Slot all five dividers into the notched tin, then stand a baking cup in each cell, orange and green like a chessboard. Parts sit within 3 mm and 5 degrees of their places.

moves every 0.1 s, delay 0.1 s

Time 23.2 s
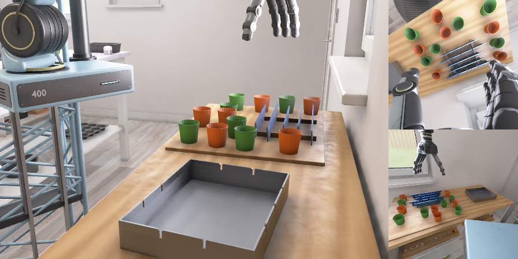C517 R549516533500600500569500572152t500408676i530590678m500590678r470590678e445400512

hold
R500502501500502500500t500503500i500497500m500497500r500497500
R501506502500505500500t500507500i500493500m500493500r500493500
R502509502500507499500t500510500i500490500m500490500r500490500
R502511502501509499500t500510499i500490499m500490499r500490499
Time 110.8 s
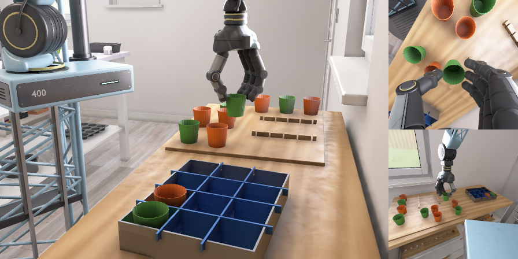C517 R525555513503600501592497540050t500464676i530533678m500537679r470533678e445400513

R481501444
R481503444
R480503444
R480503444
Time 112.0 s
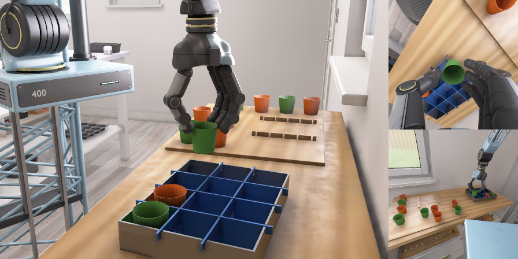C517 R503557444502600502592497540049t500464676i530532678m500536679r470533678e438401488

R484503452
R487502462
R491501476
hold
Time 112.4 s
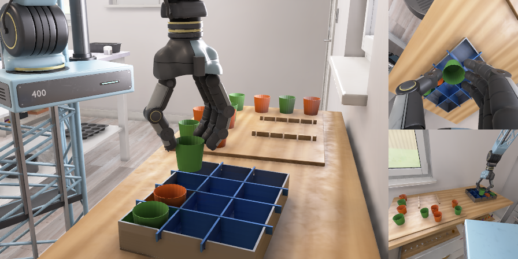C517 R497558425502600502592497540049t500464676i530532678m500536679r470532678e437404478

R499500498
hold
hold
R500511500
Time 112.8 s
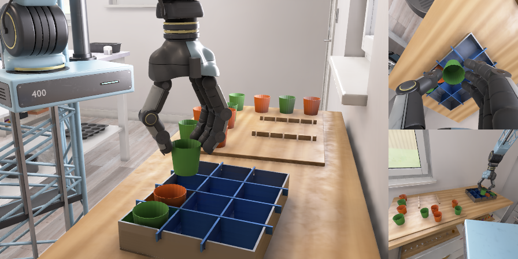C517 R496558422502600501592498540049t500464676i530532678m500536679r470532678e437405477

R500521500500501500500
R500528500
R501526500
R500522501
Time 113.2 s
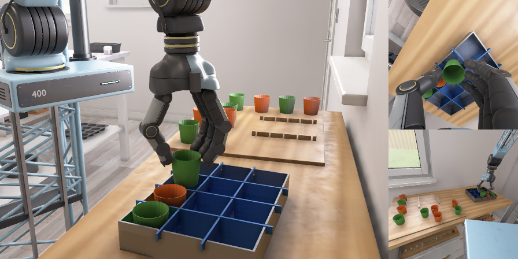C517 R496565422502600501592498539049t500464676i530532678m500536679r470532678e440407474

R500516500m500496499
R500509500t500501500m500499500
Rt500499500m500501500
Ri500501500r500501500
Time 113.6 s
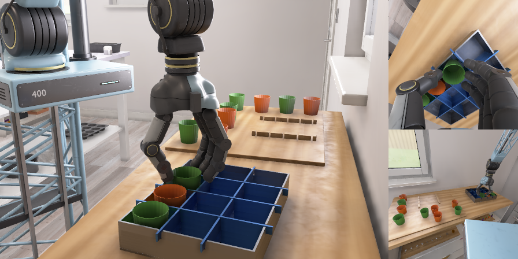C517 R496572422502600501592498539050t500463676i530532678m500537679r470532678e444411470

Rt500499500i500502500m500501500r500502500
Rt500498500m500501500
Rt500496500i500504500m500503500r500504500
Rt500493500i500508500m500506500r500508500
Ri500509500r500508500
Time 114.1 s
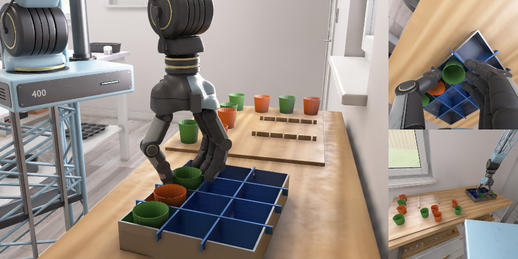C517 R496572422502600501592498539054t500461676i530534678m500539679r470535678e444410470

Rm500503499
hold
hold
Rt500499500
hold
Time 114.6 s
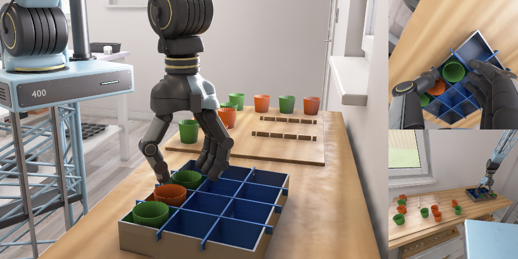C517 R496572422502600501592498539064t500456676i530543678m500543678r470542678e444410470

hold
R499489500
R500478503
R504472516
R508477532
R511486545e497487532
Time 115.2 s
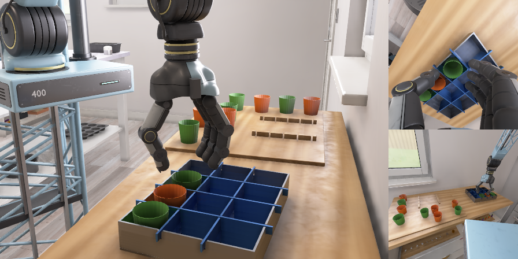C517 R496566423502600501592497539065t500455676i530543678m500543678r470542678e440407475

R512495551
R513500554
R513502554
R513501554
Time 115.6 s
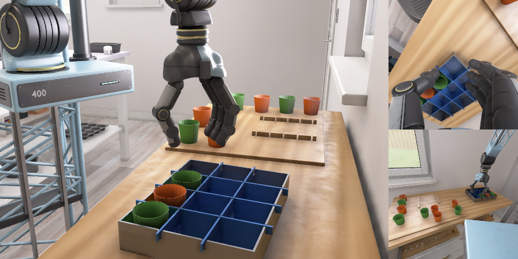C517 R501562444502600501592498539065t500455676i530543678m500543678r470542678e440403487

R513501554
R512501553
R512502553
R513502553
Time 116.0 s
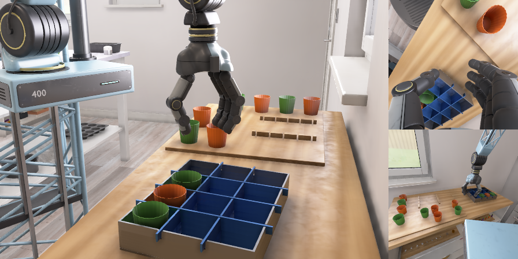C517 R505562466502600501592498539065t500455676i530543678m500543678r470542678e441401496

R513501554
R512501553
R511501550
R509501540
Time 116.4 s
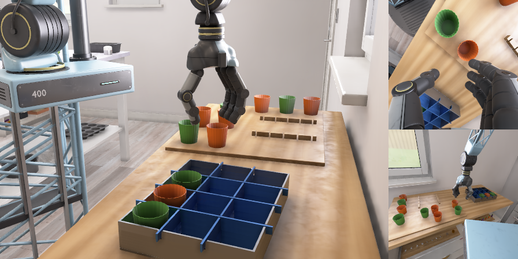C517 R510563488502600501592498539065t500455676i530543678m500543678r470542678e442400505

R507501529
R504501515
hold
R500500500
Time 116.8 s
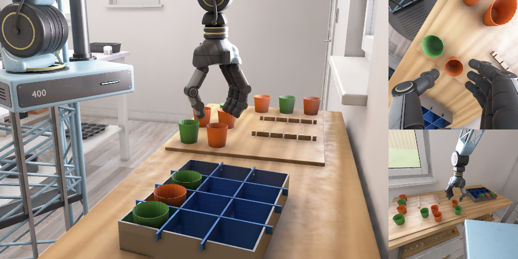C517 R513563501502600501592498539065t500455676i530543678m500543678r470542678e444400510

hold
hold
R500506500
R500513500
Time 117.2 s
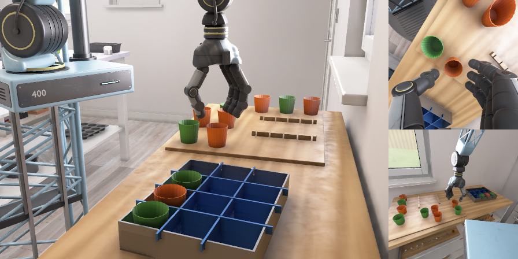C517 R513563501502600501592498539065t500455676i530543678m500543678r470542678e444400509

R500517500
R500516499t500502500i500498500m500498500r500499500
R500514499t500505500i500495500m500495500r500495500
R500512500t500509500i500491500m500492500r500492500
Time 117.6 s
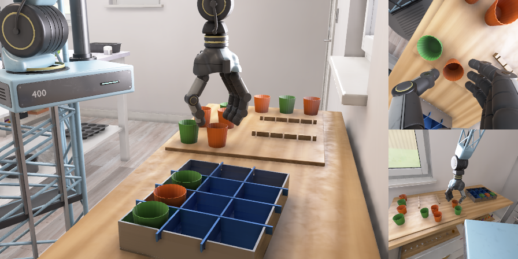C517 R513569501502600501592498539065t500455676i530543678m500543678r470542678e449403508

R500508500t500505500i500495500m500490500r500495500
Rt500505500i500495500m500495500r500495500
Rt500505500i500495500m500499500r500495500
Rt500504499i500499500r500499500
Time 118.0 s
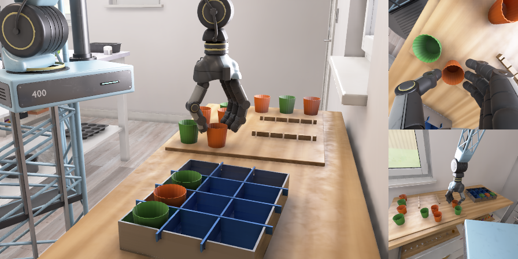C517 R513572501502600501592498539051t500461676i530536678m500535678r470536678e452404508

Rt500504499i500499500m500498500
Rt500504499i500499500m500495500r500499500
Rm500494499
R499495500
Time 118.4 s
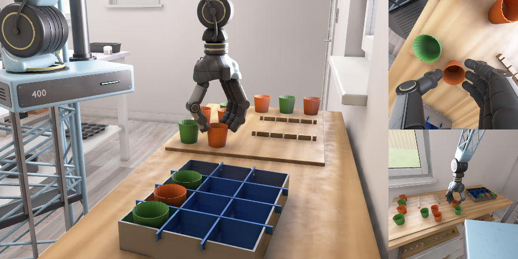C517 R513572501502600501592498539050t500464676i530533678m500537678r470534678e452404508

R499486500
R500473500
R500460499
R499459488
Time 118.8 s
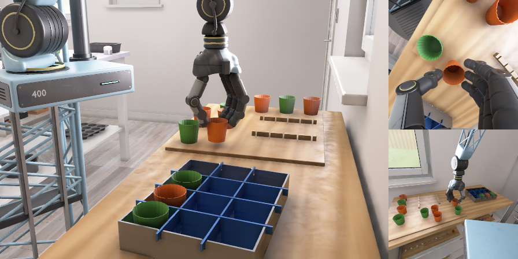C517 R513567501502600501592498539049t500464676i530532678m500536678r470532678e447402508

R495468470e475490499
R494482454
R493493447
R492500445
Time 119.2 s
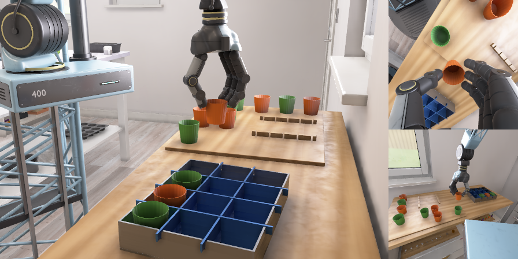C517 R512554490502600501592497539049t500464676i530532678m500536678r470532678e436397508

R492503444
R493503444
R492502445
R492502445
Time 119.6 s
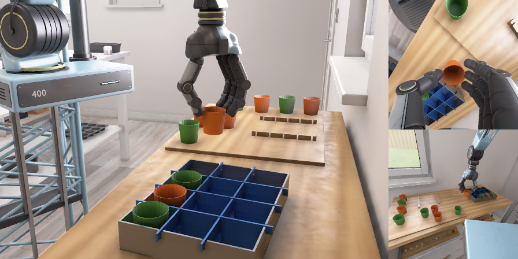C517 R509554468502600502592497539049t500464676i530532678m500536678r470532678e437399499

R492502444
R492503444499500500500
R492502445
R492502445
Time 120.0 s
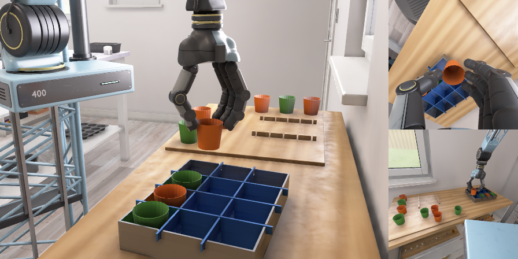C517 R506555445502600502592498539049t500464676i530532678m500536678r470532678e439402489

R493502445
R492503445
R492502445
R492502445
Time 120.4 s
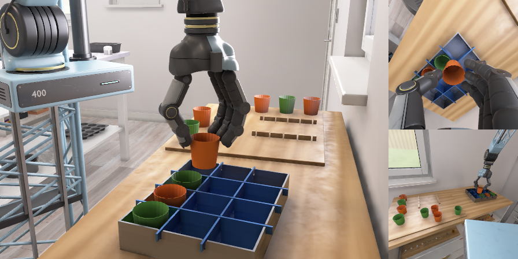C517 R504556423502600502592498539049t500464676i530532678m500536678r470532678e441406478

R493502445
R493502446e506516474
R493502447
R493502453
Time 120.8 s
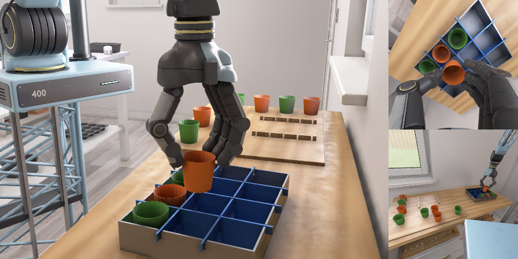C517 R501557400502600502592498539049t500464676i530532678m500536678r470532678e443412467

R494502463
R496501477
R499500490
hold
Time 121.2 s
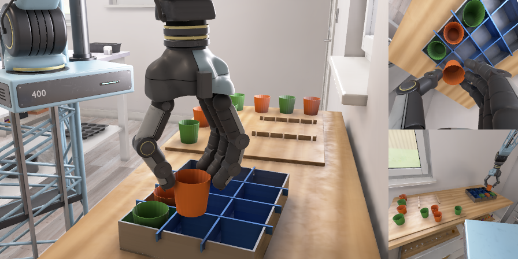C517 R499558385502600502592498539049t500464676i530532678m500536678r470532678e444417458

hold
hold
hold
R500511500
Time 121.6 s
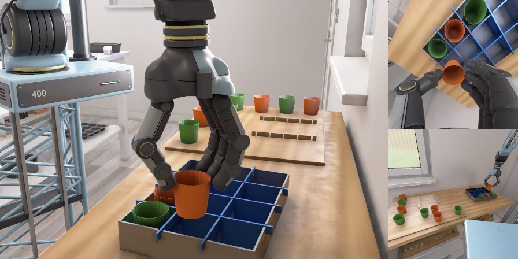C517 R499558384502600501592498539049t500464676i530532678m500536678r470532678e444418458

R500521500
R500528500
R501526500
R500521500
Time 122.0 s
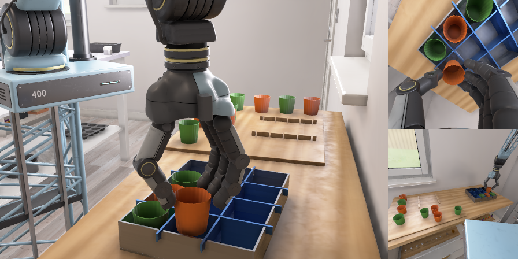C517 R499566384502600501592498539049t500464676i530532678m500536678r470532678e446420455

R500517500t500503500m500496499
R500509500t500501500m500499500
Rt500499500m500501500
Ri500501500r500501500
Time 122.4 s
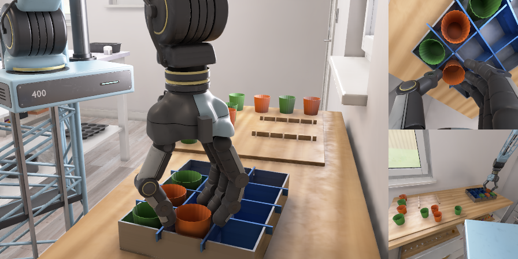C517 R499572384502600501592498539050t500464676i530532678m500537678r470532678e448424453

R500500500t500499500i500502500m500501500r500502500
Rt500499500m500501500
Rt500496500i500504500m500503500r500504500
Rt500493500i500508500m500506500r500508500
Rt500493500i500509500m500506500r500508500
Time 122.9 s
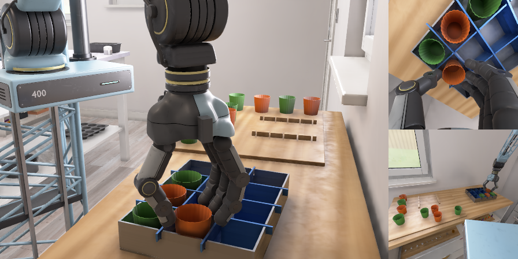C517 R499572384502600501592498539053t500462676i530534678m500539678r470534678e448424453

Rm500503500r500506500
hold
Ri500501500
Rr500501500
hold
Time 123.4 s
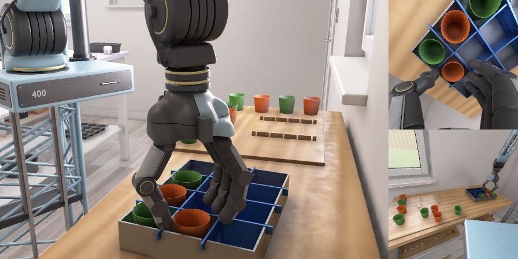C517 R499572384502600501592498539065t500455676i530543678m500543678r470542678e448424453

hold
R500488500
R500476504
R499471520
R498477540500499500500
R499487553
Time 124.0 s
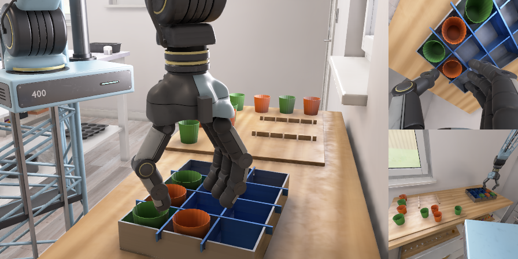C517 R499564387502600501592498539065t500455676i530543678m500543678r470543678e445419457

R499495558
R499501559
R499501559e497483533
R498501560
